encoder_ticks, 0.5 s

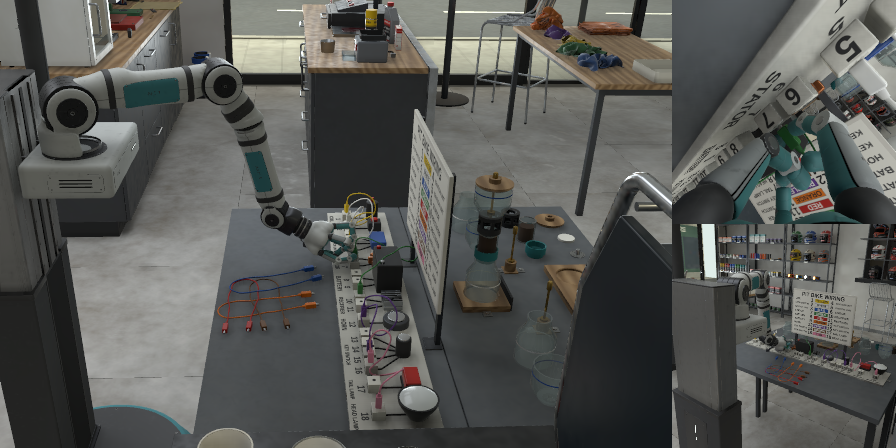R joints -22 80 85 35 -49 -2, 737 159 47, 87 -12 -48, 46 -19 87, 38, tips 0 28 100, 13 2 142, 16 21 108, -16 21 108, -10 5 139. Torso joints 861. Base. Camera 562 -1636 1022, 6 90 -44, 100 -6 2
1796,2959,3017,2451,1494,2020,38,0,28,100,13,2,142,16,21,108,-16,21,108,-10,5,139,861,0,0,2048

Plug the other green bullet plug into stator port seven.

1854,2938,3067,2223,1493,2089,38,0,28,100,1,-1,136,16,22,109,-16,22,109,0,0,135,861,0,0,2048
